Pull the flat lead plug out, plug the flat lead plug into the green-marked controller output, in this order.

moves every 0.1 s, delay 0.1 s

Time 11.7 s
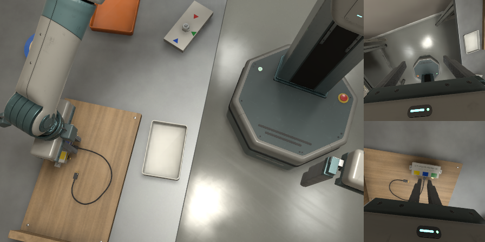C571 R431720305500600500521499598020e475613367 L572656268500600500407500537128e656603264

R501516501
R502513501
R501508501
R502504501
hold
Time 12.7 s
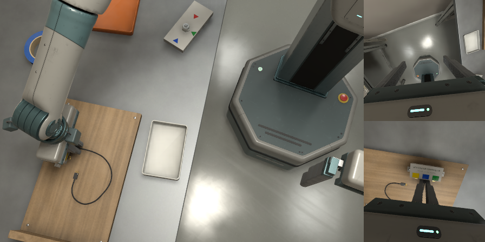C571 R431726305500600500521500598010e474616366 L572656268500600500407500537128e656603264

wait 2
R504498500
R506498500
R509498499
R511498499
R513498498
R512498499
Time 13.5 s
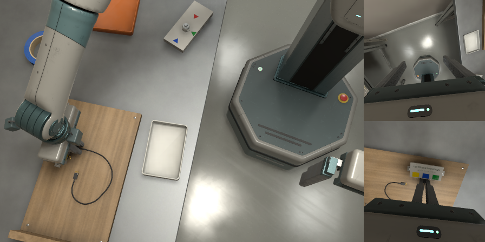C571 R433726305499600500521500598010e475614366 L571656268500600500407500537128e656603264

R511498503
R512499508
R510499513
R508499517
R503498517 L502499501
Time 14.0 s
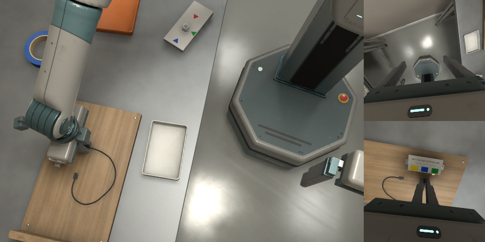C571 R437726307500600500521500598010e475611369 L572656268500600500407500537128e656603264

R499498515
R495498510
R495499506
R496499503
R498499502
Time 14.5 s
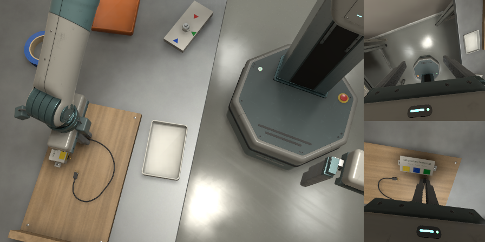C571 R436726311500600500521500598010e474611373 L572656268500600500407500537128e656603264

hold
hold
hold
R500498501
R499498502
R498498502
